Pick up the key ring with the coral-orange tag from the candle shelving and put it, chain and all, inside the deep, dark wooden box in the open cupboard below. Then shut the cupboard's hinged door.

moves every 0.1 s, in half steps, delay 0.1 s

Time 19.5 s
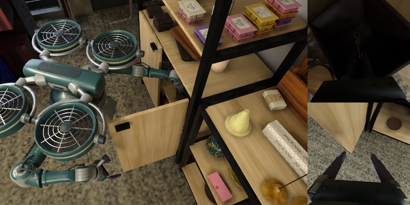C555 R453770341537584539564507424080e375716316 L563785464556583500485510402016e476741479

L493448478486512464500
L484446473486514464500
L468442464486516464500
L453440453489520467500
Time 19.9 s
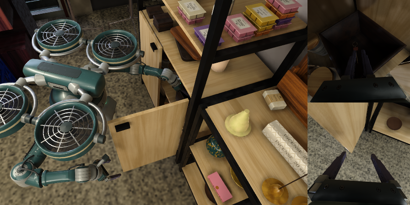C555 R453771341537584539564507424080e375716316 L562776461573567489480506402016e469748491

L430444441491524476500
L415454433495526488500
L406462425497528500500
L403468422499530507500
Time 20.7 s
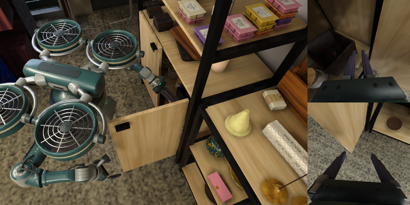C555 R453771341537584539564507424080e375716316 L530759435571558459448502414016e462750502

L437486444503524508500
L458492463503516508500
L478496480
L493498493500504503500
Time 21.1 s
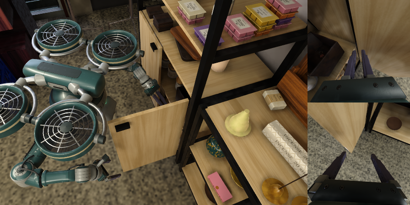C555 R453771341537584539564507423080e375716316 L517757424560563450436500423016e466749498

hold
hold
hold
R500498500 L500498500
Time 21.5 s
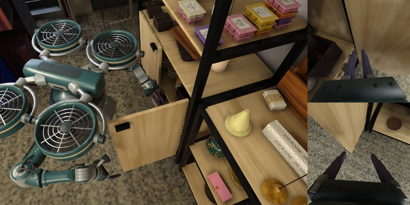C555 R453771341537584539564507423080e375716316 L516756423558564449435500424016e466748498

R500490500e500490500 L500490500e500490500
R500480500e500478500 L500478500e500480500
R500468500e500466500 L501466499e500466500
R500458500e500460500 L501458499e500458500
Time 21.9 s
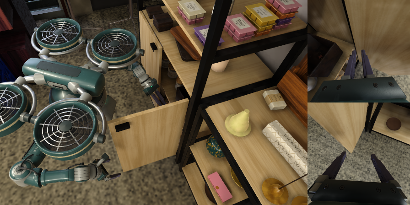C555 R453768341537584539564507423080e375715316 L516754423558564449435500424016e466746497

R500448500e500454500 L500450500e501452499
R500444500e500452500 L500444500e504450498
R500448500e500454500 L500448500e504452498
R500456500e500458500 L500456500e500456500
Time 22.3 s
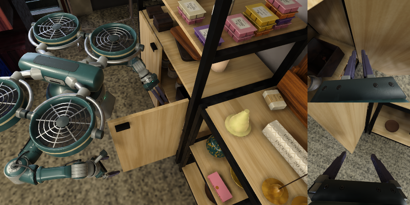C555 R453758341537584539564507424080e375706316 L517743423558563449435500424016e467737497

R500456500e500456500 L500456500e500456500
R500456500e500456500 L500456500e500456500
R500458500e500456500 L500458500e500458500
R501456499e500458500 L500458500e500458500
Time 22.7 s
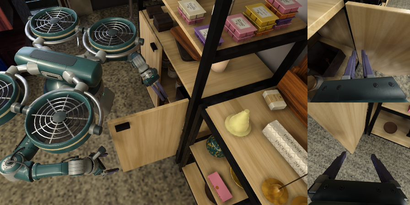C555 R453749341537584539564507424080e375697316 L517735423558564449435500424016e467728497

R500456500e500458500 L500456500e500458500
R500458500e500458500 L500458500e500458500
R500462500e500458500 L500460500e499460501
R500460500e500458500 L500460500e499458501
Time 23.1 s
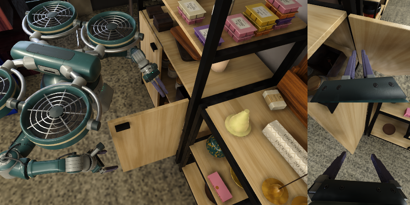C555 R453740341537584539564507424080e375689316 L517726423558564449435500424016e467720497

R500458500e500456500 L500458500e499456501
R501456501e500454500 L500456500e500456500
R500456500e500456500 L500456500e500456500
R500456500e500458500 L500458500e500458500
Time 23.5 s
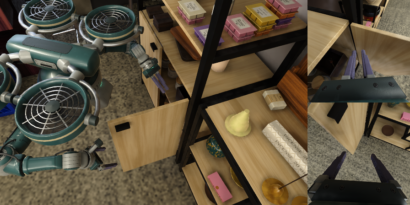C555 R453732341537584539564507424080e375680316 L517718423558564449435500424016e467712497

R500456500e500458500 L500458500e500458500
R500458500e500458500 L500458500e500458500
R500460500e500458500 L500458500e500458500
R500460500e500458500 L500458500e500458500
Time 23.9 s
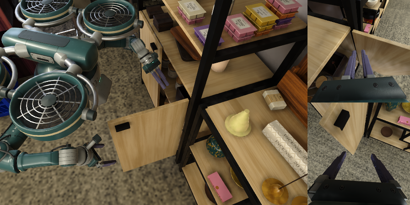C555 R453723341537584539564507424080e375672316 L517709423558564449435500424016e467703497

R500464500e500458500 L500464500e497460500
R500472500e500460500 L500472500e495464503
R500482500e500474500 L500484500e495478503
hold
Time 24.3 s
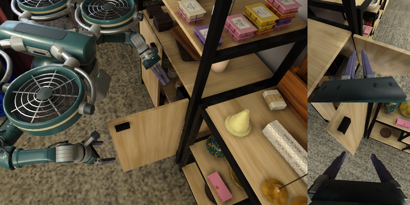C555 R453717341537584539564507423080e375664316 L517703423558564449435500424016e466695497

R500498500
hold
hold
L493502483500504500500
L486506461500510500500
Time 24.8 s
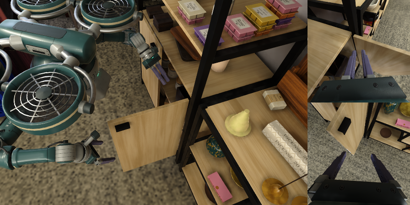C555 R453717341537584539564507424080e375662316 L517702423558564449435500424016e466694497

L476512433501520501500
L471518413501526501500
L463522397503530500500
L458524391503532500500
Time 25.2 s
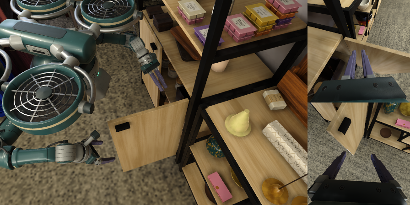C555 R453717341537584539564507423080e375662316 L513705412552564444426500432016e469696490

L455528388501532501500
L455530391500532503500
L452536394500530503500
L451540398500528503500
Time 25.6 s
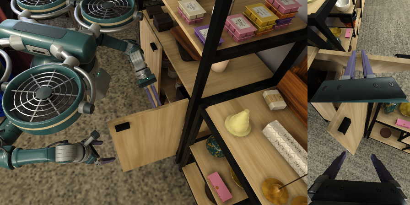C555 R453716341537584539564507423080e375662316 L504710390538566435414500449016e471698476

L450542405499526504500
L452544418500524506500
L452544439503522508500
L454540465506518508500
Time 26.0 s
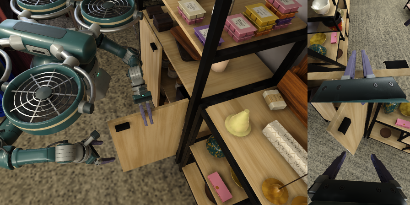C555 R453716341537584539564507423080e375662316 L495718371524567430406498466016e470700463

L459526504509514508500
L464512540510512506500
L470504567510510504500
L472502577511510502500
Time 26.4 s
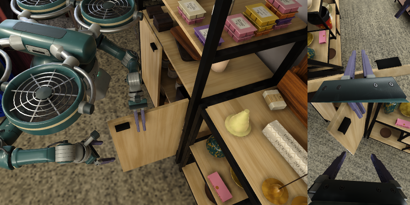C555 R453716340537584539564507424080e375662316 L487724370513572432403495476016e470701462

L473502585511508502500
L474500589511508502500
L477500592511506499500
L482500593511506499500
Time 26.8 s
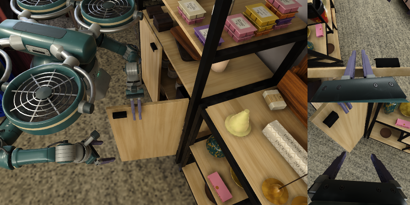C555 R453716341537584539564507424080e375662316 L481724386509576436402495481016e470701474

L487500596514504499500
L495500597514500499500
L505500597514498499500
L510500597513498501500
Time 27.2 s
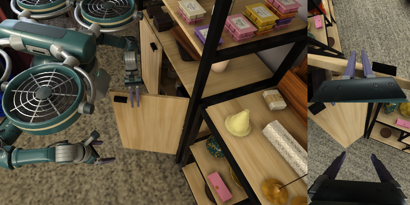C555 R453716341537584539564507424080e375662316 L478724404508581443401498483016e468698489

L517500592511496499500
L522500589511494499500
L529500585511492499500
L533500580510492498500
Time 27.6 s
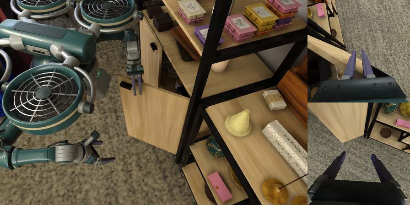C555 R453716341537584539564507424080e375662316 L481724423510586449402500480016e463693504

L536502574510490498500
L538502569508490499500
L541500563507490498500
L542500558505490497500
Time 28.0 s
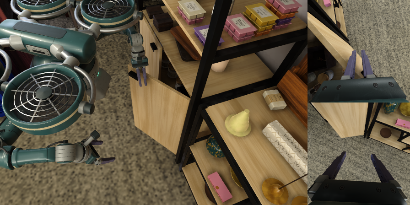C555 R453716341537584539564507424080e375662316 L488724438514588455403502474016e457686513

L541500553505490497500
L541500547504490498500
L539500543504492498500
L539500540503492497500
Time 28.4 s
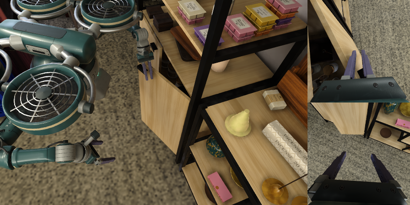C555 R453716341537584539564507424080e375662316 L496724448518590459405504468016e453682517

L538500536503492497500
L536500532501492496500
L536500529501494496500
L534500528501494496500
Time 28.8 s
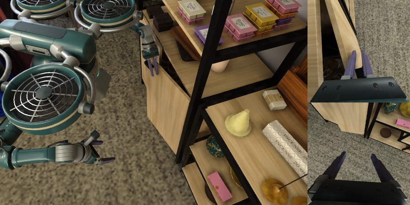C555 R453716341537584539564507424080e375662316 L503724456521590461407506463016e452681518

L533500526503494497500
L531500522500494497500
L530500521500494497500
L528500520500494497500
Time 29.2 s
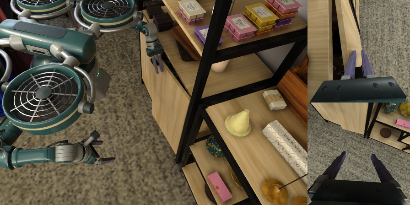C555 R453716341537584539564507423080e375662316 L510724461525590463409508460016e453681518

L525500520
L522500517501496499500
L515500510
hold
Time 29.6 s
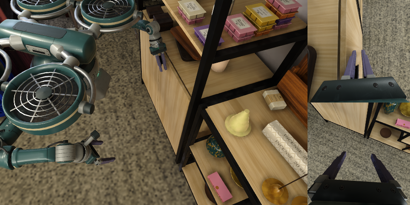C555 R453716341537584539564507423080e375662316 L515724465527589464410509457016e454681517

hold
hold
L484494494
L467488489499500499519
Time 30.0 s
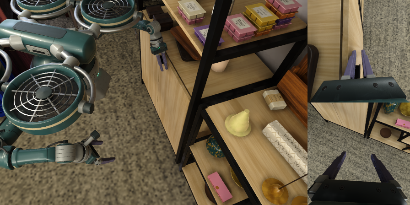C555 R453716341537584539564507423080e375662316 L516724465527589464411510456016e454682517

L448482483
L439480478500500500524
L446480479
L459486485
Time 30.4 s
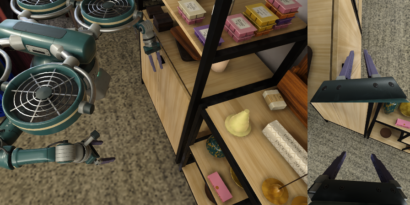C555 R453716341537584539564507424080e375662316 L506721461528589464411511456035e450677520

L478492491
hold
L499500499
hold
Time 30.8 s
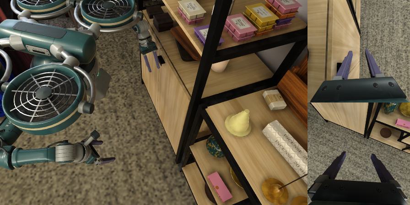C555 R453716341537584539564507424080e375662316 L502719460528589464411511456040e448675522

hold
hold
hold
hold
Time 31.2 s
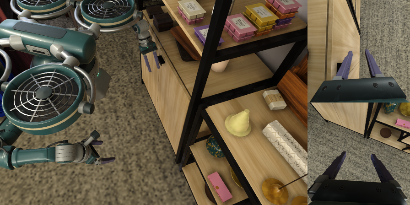C555 R453716341537584539564507424080e375662316 L502719460528589464411510456040e448675522

hold
hold
hold
hold
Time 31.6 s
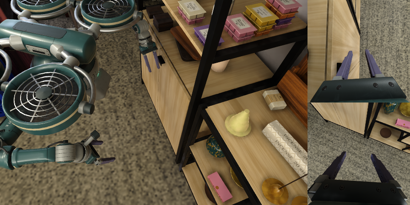C555 R453716341537584539564507423080e375662316 L502719460528589464411510456040e448675522

done
